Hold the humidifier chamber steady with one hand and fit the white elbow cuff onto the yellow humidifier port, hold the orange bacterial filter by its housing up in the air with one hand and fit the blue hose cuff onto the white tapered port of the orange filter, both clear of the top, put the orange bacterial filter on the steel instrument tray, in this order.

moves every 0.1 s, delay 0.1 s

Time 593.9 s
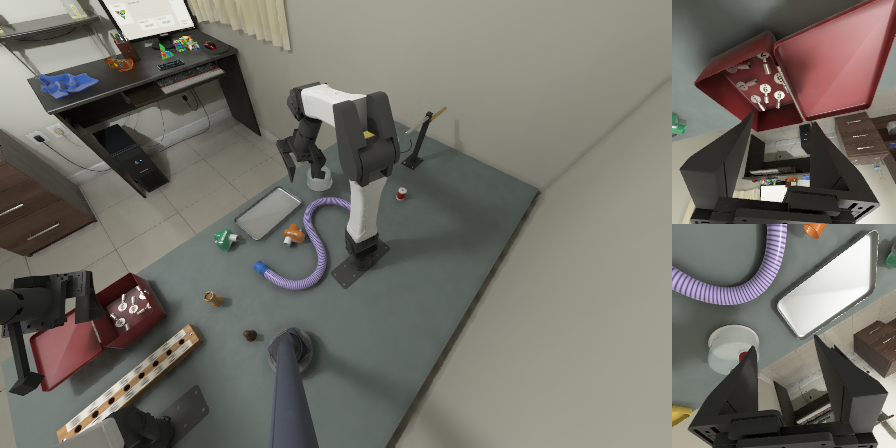C557 R477631383465593509420476445075 L362632277479590537404487477075

hold
R501500501501500500500 L504500504501501499500
R502499502503501500500 L511500511503502498500
R503498505505503500500 L522499521507503496500
R506497507508504500500 L534499533511505494500
R507496508510505500500 L542498538512507493500
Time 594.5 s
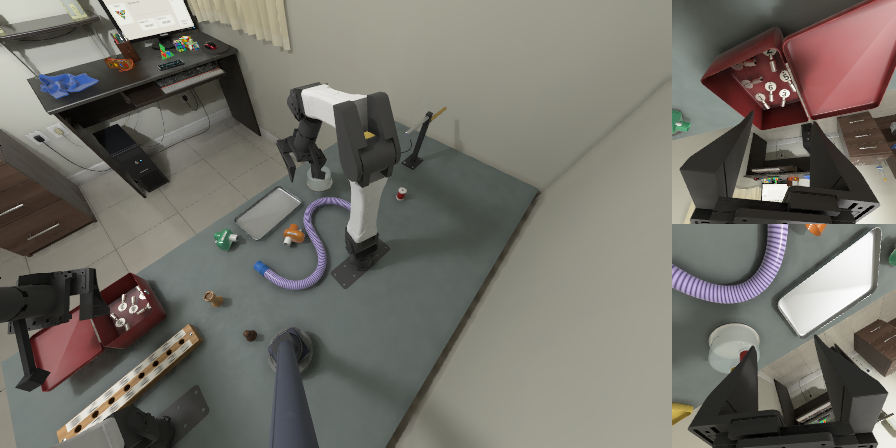C557 R477630384465593512420477445075 L366631280482590541403490478075

R508496509511506499491 L544497539512507492480
R507496508509505499500 L538497534511506492500
R505497506507504500491 L530499527508505493465
R504498504505503500500 L523500520506505495500
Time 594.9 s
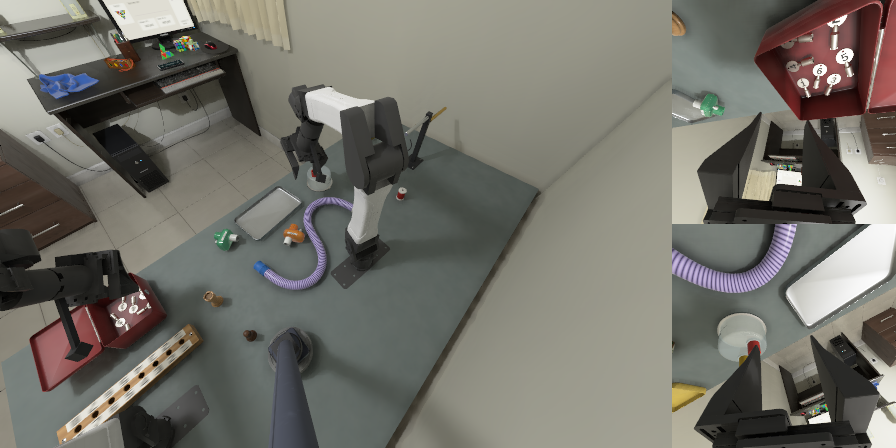C557 R479629387467591524417484447066 L380631294494584554401502485055

R504499503504503500491 L519502515504504495477
R503499503 L516504513503503495500
R503499503503502500494 L515505513502503495491
R503498504504503500500 L520503518503504494500
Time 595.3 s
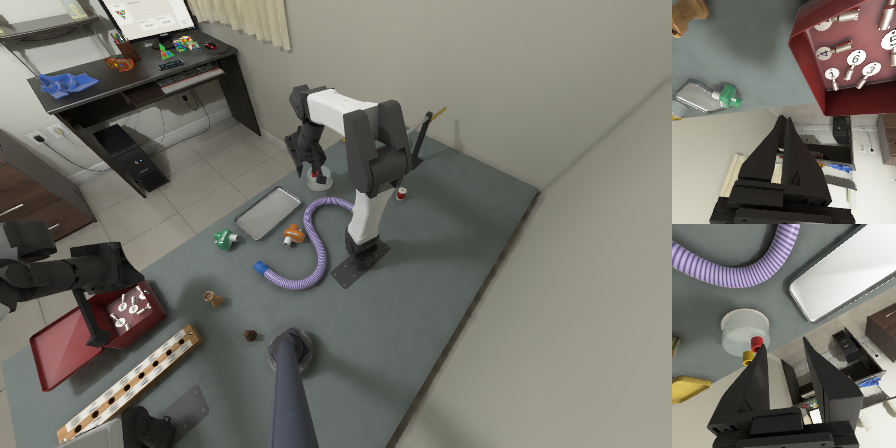C557 R480629388468590528415486448048 L387630301500580560401508490009

R504497505505504500500 L526500524505506493500
R505496507507504500500 L534496532507508491500
R507496508509505500500 L540493540509509489500
R508495509510506500500 L544491545509510488500
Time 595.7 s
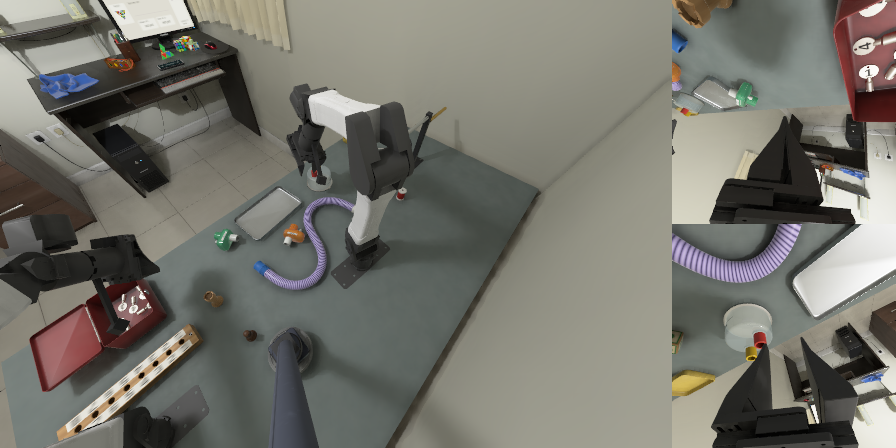C557 R481628390469589534414489450042 L395630308511577563401516497000

R509495509511506500500 L545492545509511487500
R509495510512506500500 L546493544508512486500
R509496509511506500500 L545494543506513486500
R508496509511506500500 L546494544505513486500
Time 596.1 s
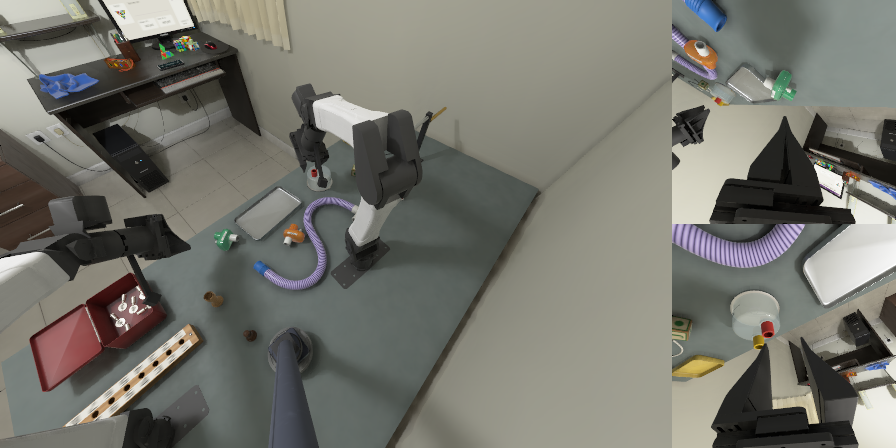C557 R484626393472584547411496454042 L411628324531566568406531512000

R507496509511506500500 L546495543504513486500
R506496508510506500500 L541497536503512488500
R504497506508504500500 L532498528502510490500
R502498504 L521498518
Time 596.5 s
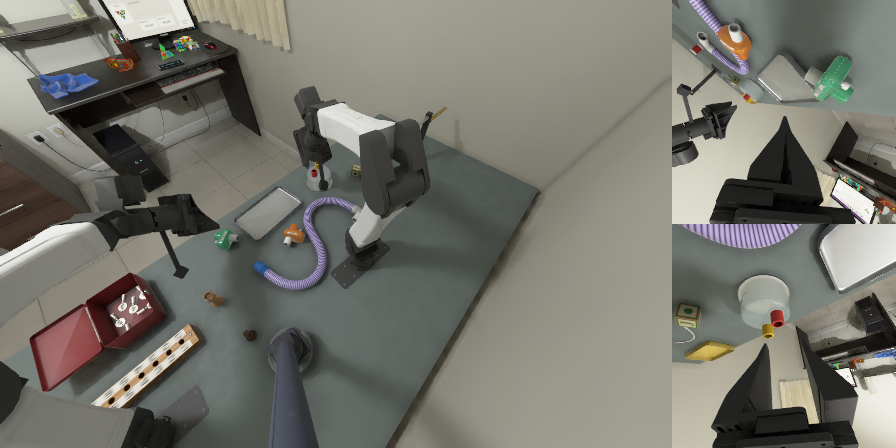C557 R486625396476577559408502460042 L426627339551556565415545528000

R501499501503501501500 L512498510500503496500
L507499505500502498500
hold
hold
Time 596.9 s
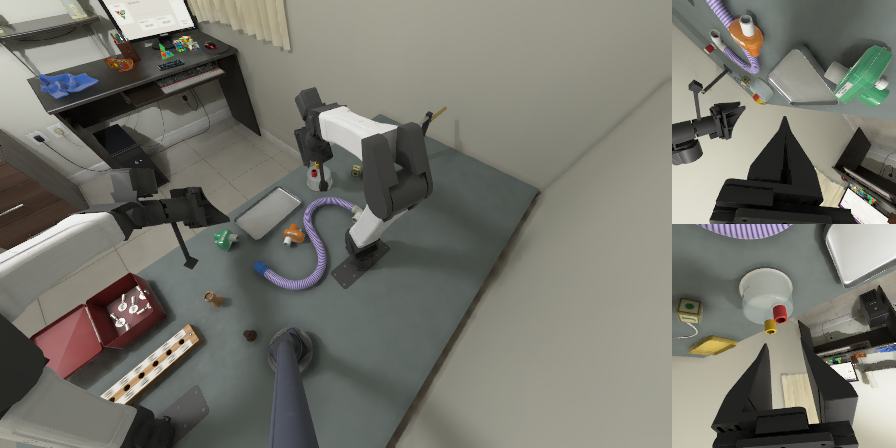C557 R487625397477575562408503462042 L431627343557553563419548532000

R499509505501502500500
R498525513502503500500
R498534516501503499500
R499534512
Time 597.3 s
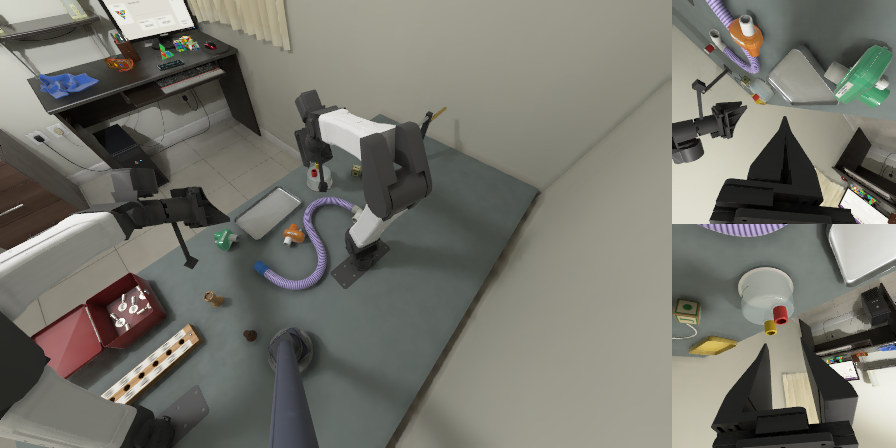C557 R487627399477573564407503463042 L431627343557553563419548532000

R501528508
R502524506
R502521504
R502517501
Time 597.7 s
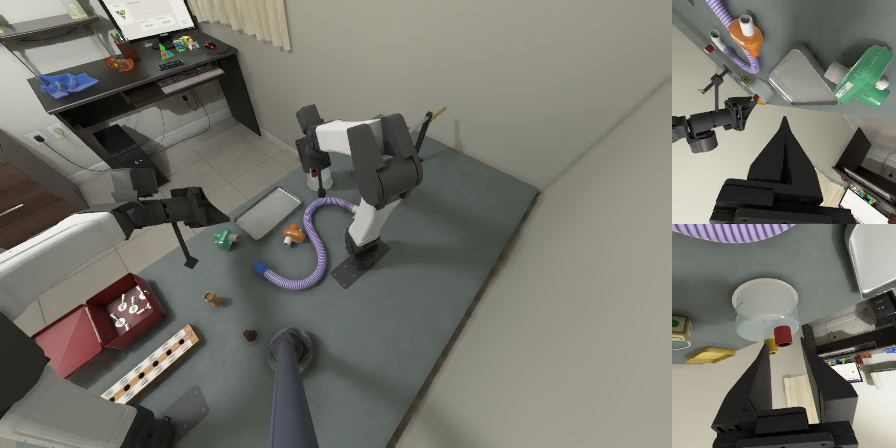C557 R486637403478573565407504464042 L431627343557553563419548532000

R502512500
hold
hold
R502505500500500499460
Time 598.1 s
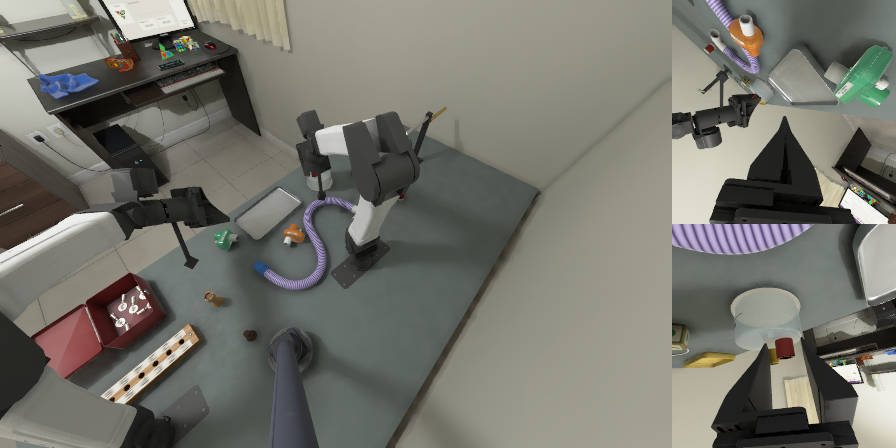C557 R485641403478573564407504464042 L431627343557553563419548532000

R502505500500500499460
R503505500499500499467
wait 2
R502498500
R502489500
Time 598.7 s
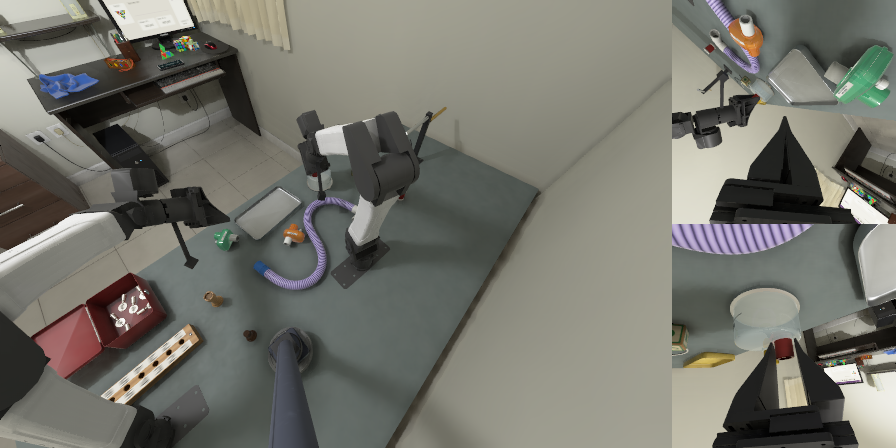C557 R485641403478573565407504464026 L431627343557553563419548532000

R503476500
R502461503
R501458506
R499467507
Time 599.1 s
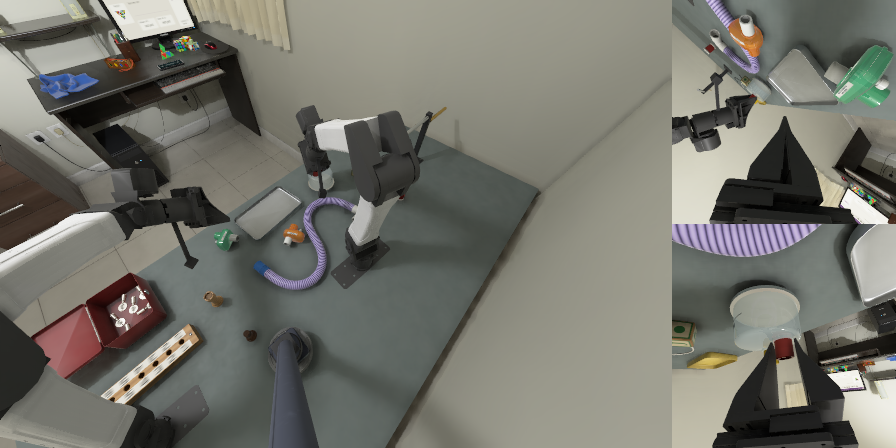C557 R487637402480577561407504464026 L431627343557553563419548532000

R499481505
R499488504504500502500
hold
hold
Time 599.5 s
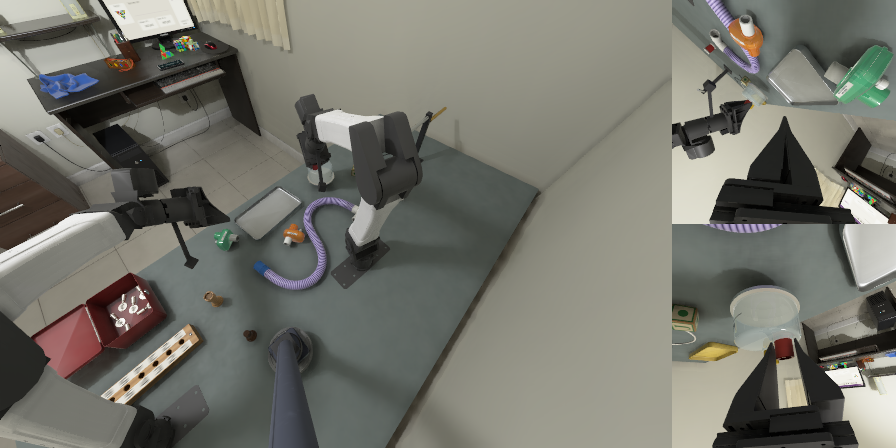C557 R487631402480576562407504464026 L431627343557553563419548532000

R495491501503499501500
R489492495503498501500
R479493484503496502500
R468495473503493502500
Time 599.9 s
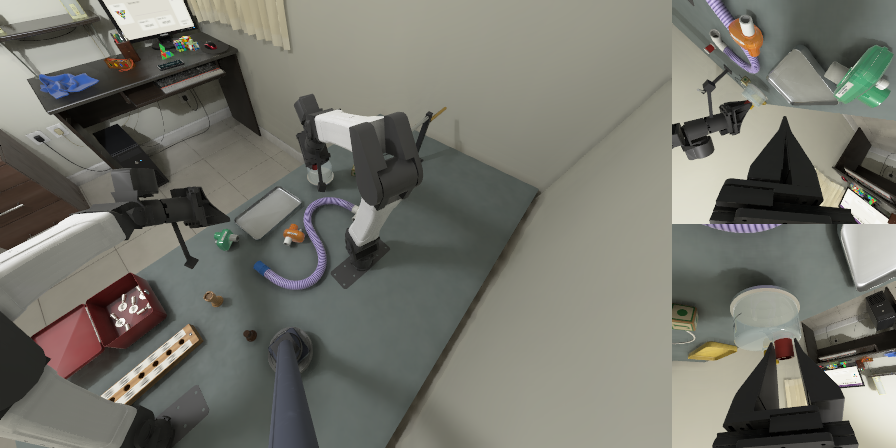C557 R485631401479576562407504463026 L431627343557553563419548532000

R463497465502492501500
R462498464501492501500
R462497465502492501500
R463497466502491502500
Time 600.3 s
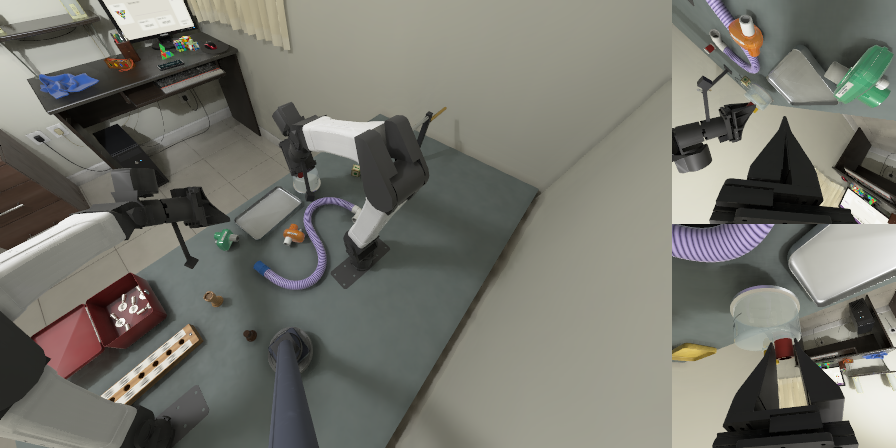C557 R472630389472575560411503454026 L431627343557553563419548532000

R463496467502491502500
R462494468503491503500
R460493468503491503500
R458493469503491504500
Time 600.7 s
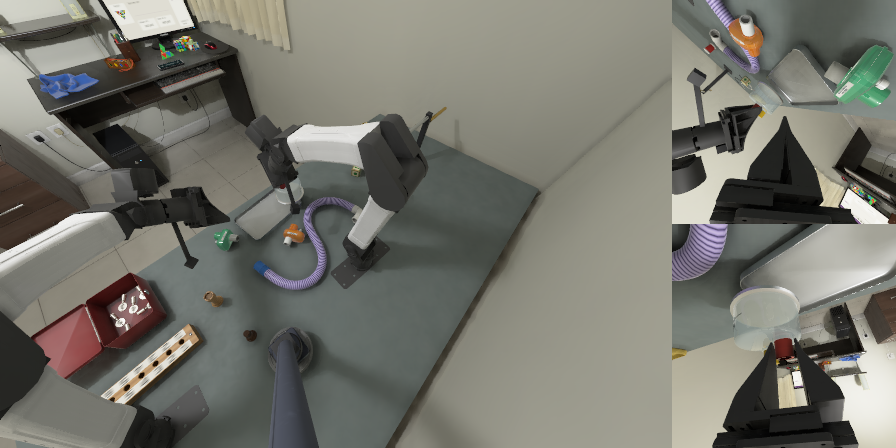C557 R458630376463574557417502444026 L431627343557553563419548532000

R461492474503492505500
R468492481503495505500
R477491489503497504500
R484491497
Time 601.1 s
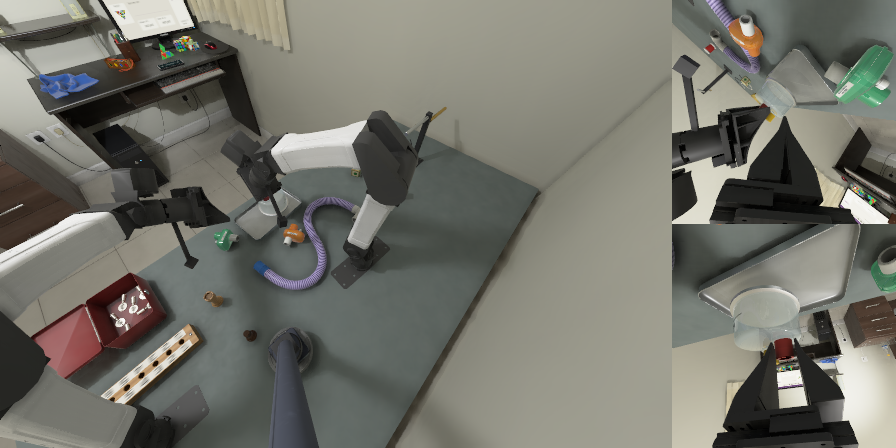C557 R446631365456573553424502435026 L431627343557553563419548532000

hold
hold
R492493504
R492502505502499504500
R492511506502498504500
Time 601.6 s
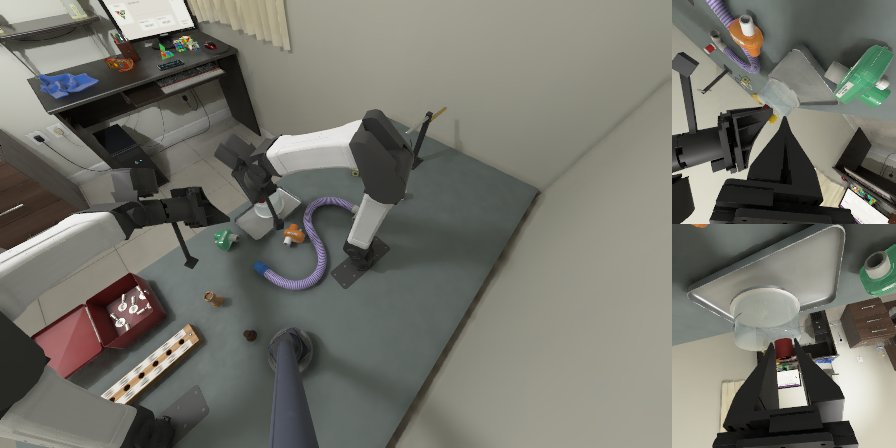C557 R444630363455573552425502434026 L431627343557553563419548532000

R493519504
R497522504
R499520503
R499516502500500501516
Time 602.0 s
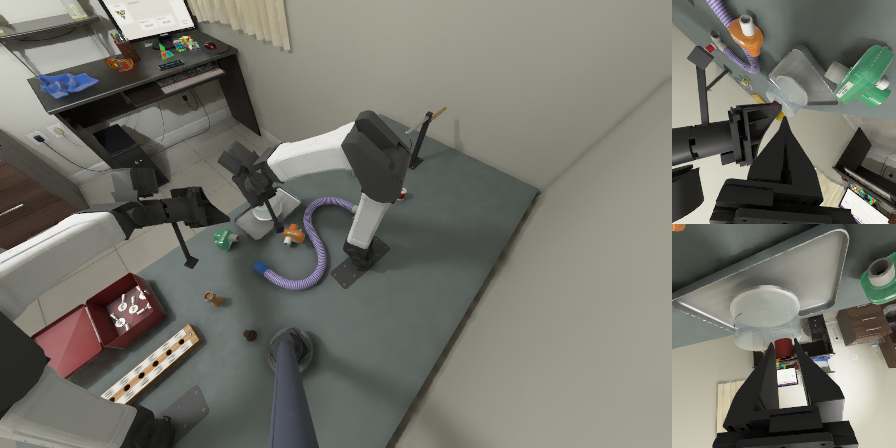C557 R442636364452571552427501432026 L431627343557553563419548532000

R499510502
R498506502
hold
hold
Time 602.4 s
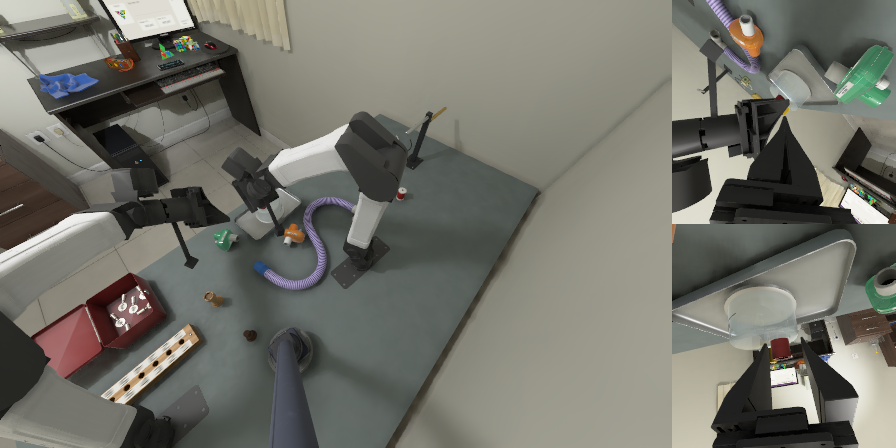C557 R442639364451570552427499432042 L431627343557553563419548532000

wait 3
R504485496500500499500
R506466493500501499500
R509463495498505501500
R509472499496510505500
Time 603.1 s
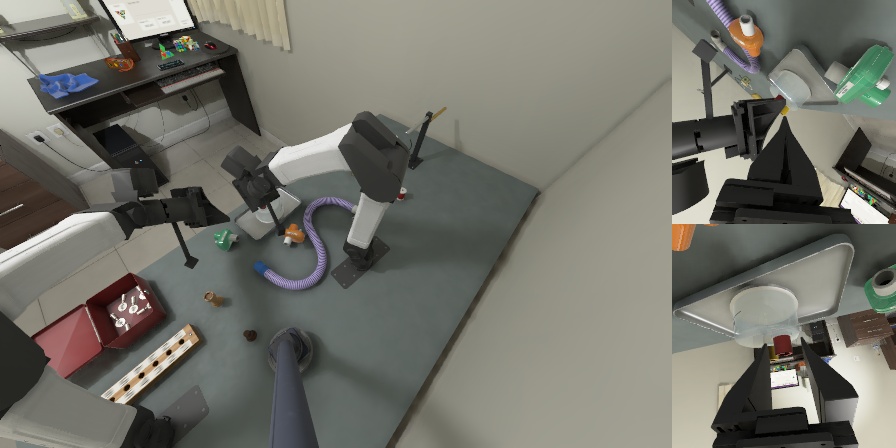C557 R443636363453572552426501432042 L431627343557553563419548532000

R516483502491516506500
R524488505488522506500
R528490507486526506500
R529493506485527506500
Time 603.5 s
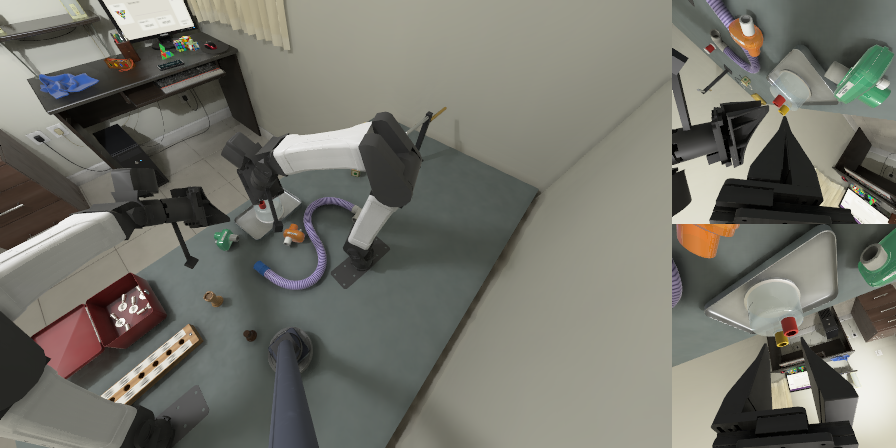C557 R450630363460575552415491447042 L431627343557553563419548532000

R529494506484527506500
R529494506484528506500 L504500503
R529493506485528506500 L506500511501501499500
R529494506485527507500 L509501522
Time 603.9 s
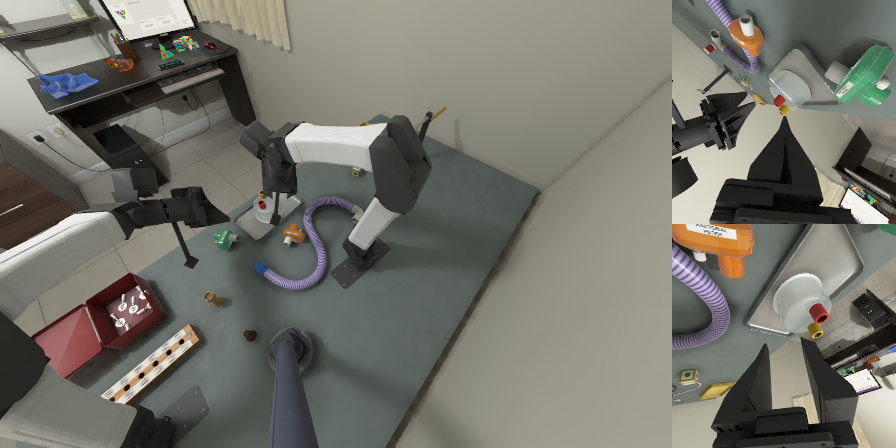C557 R461630365473584548404479483042 L431627343557553563419548532000

R529495506485527507500 L514502536
R528496505485528506500 L518503545502501500500
R529498504485528506500 L520505548
R530498504485528506500 L520507545500500499500
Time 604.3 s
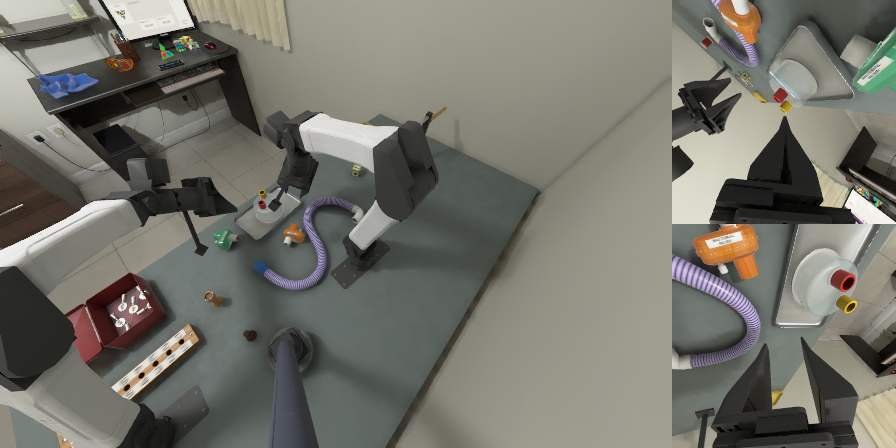C557 R472630367483591538406473522042 L435627354558551564419548535000

R530499504485528506500 L517508536499500499500
R531501502485528505500 L514508525499500499500
R531503501484528505500 L510508514
R531506499484528505500
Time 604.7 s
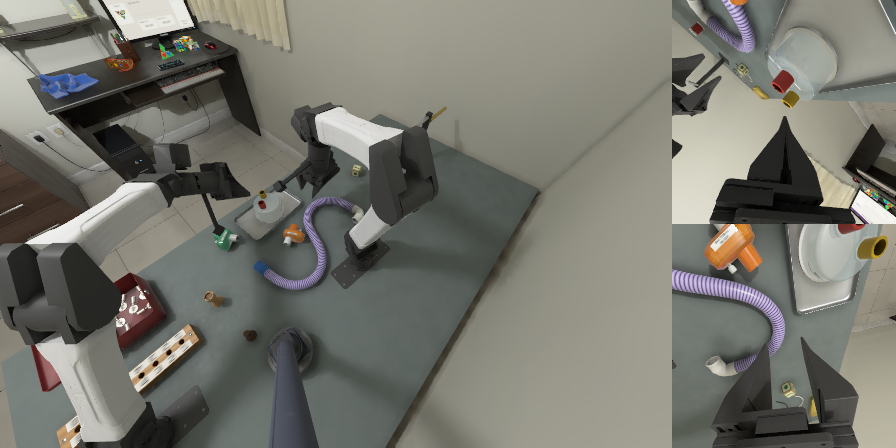C557 R484630369488596525423475559042 L441627368559549565420548537000

R530508498483528505500
R529510498482529505500
R529510499482529505500
R529509499482528505500
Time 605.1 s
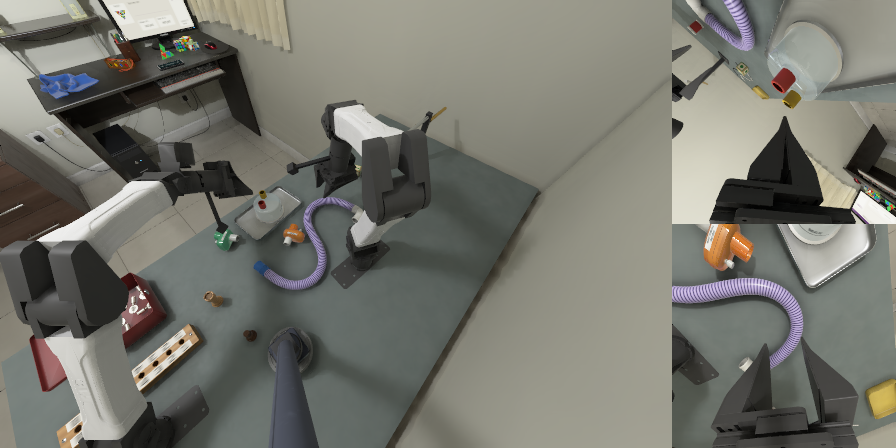C557 R496632370488599511451485586042 L442628370559548565420548537000

R527508498482528505500
R525507498483529505500
R525506499484529506500
R526505501485529506500
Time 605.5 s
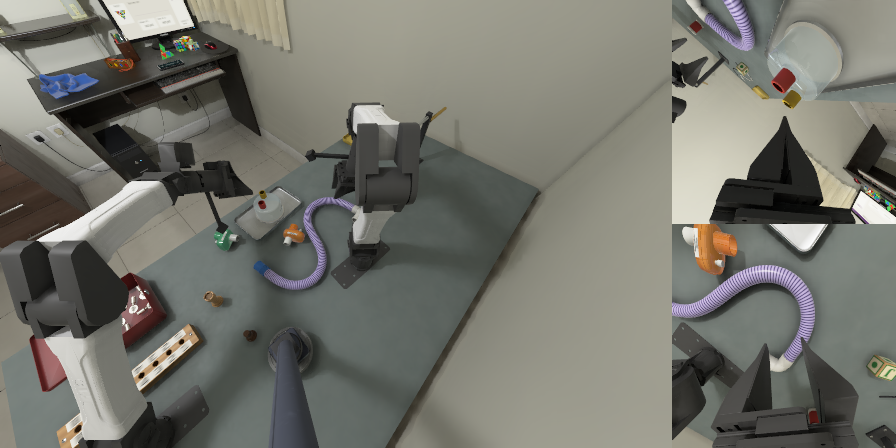C557 R507635371484599495485503599042 L442628370559548565420548537000

R528506502485529506500
R528506503485529506500
R528506504486528505500
R525506505487527505500
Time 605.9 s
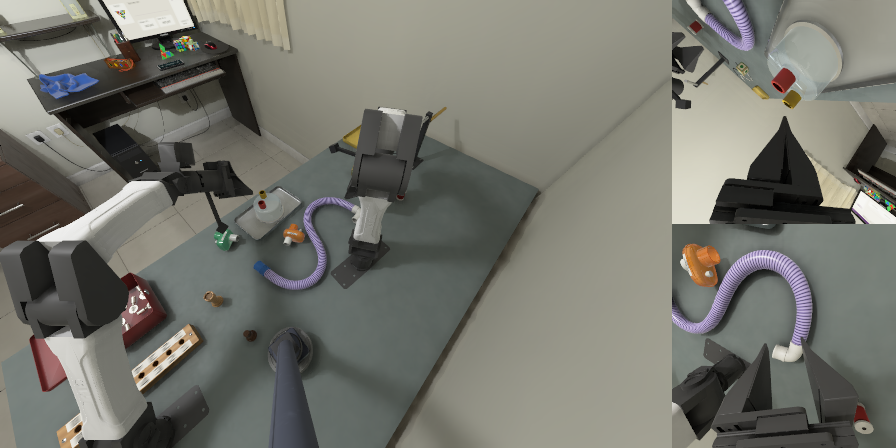C557 R517638371474595484521522595042 L442628370559548565420548537000

R520506504489522505500
R514504502492517504500
R508501502495510503500
hold
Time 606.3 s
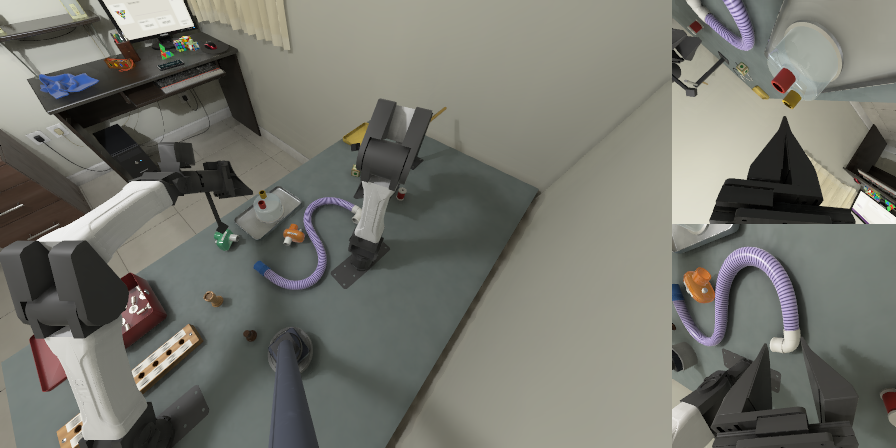C557 R526641372464591479545536582042 L442628370559548565420548537000

hold
hold
R500514493498505499500 L501513496
R499529486497508498500 L500520493497499499500
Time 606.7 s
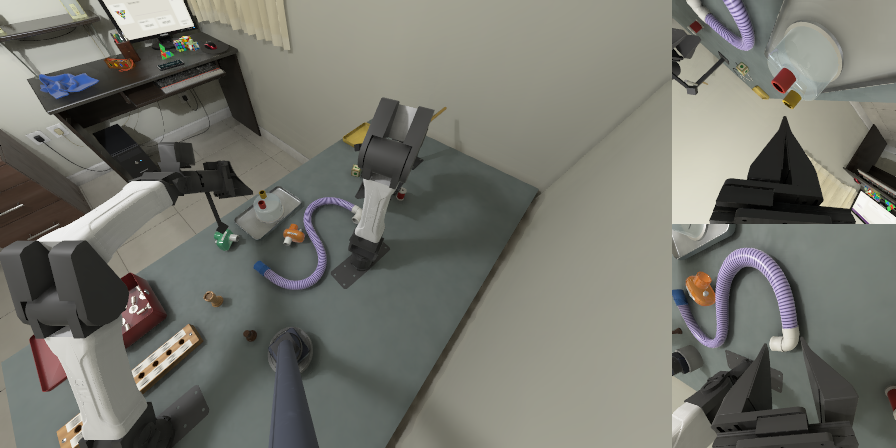C557 R526641372463590479547538580042 L442628370559548565420548537000

R495535485496507499500 L500527492
R492529491 L502523494497500499500
R493524497 L502516499
R493522498500500501500 L501513501
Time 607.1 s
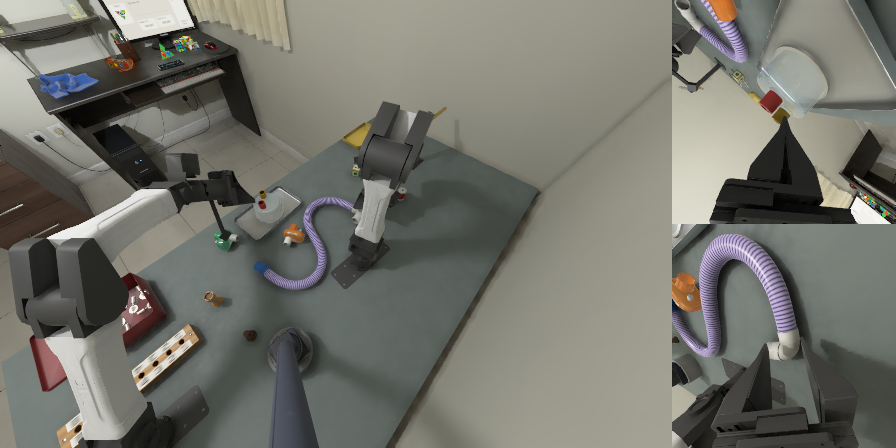C557 R525651368463590478553540575042 L441636367559550563420549535000

R494517498499500502500 L501516500
R496512499 L502518497
R500500500500500500500 L499498500500500500500
L498496501
